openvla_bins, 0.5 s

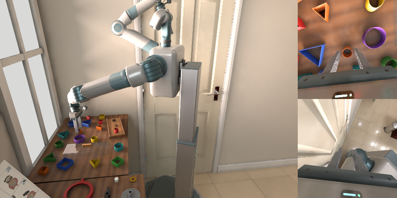R 159 -505 1428, 40 78 47, 34 35 -87, 41. L -550 242 1487, 2 93 37, -4 37 -93, 58. Base. Camera 807, -2 -93 -38

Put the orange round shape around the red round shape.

128 128 128 128 128 128 83 128 132 129 129 128 128 71 128 128 128
